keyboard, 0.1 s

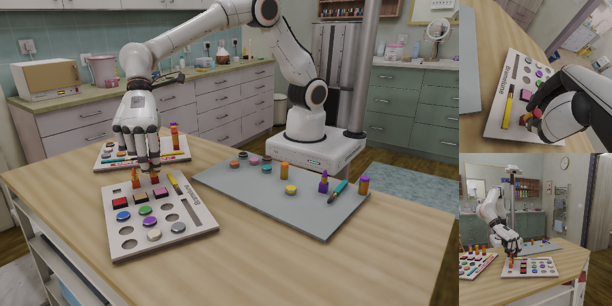R -217 348 734, 0 100 -2, 11 -2 -99, 10, tips 21 52 176, 33 82 177, 8 84 177, -15 61 80, -31 60 72. Base. Camera 421, -1 40 91, 100 3 0

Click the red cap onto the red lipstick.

> f4 x10
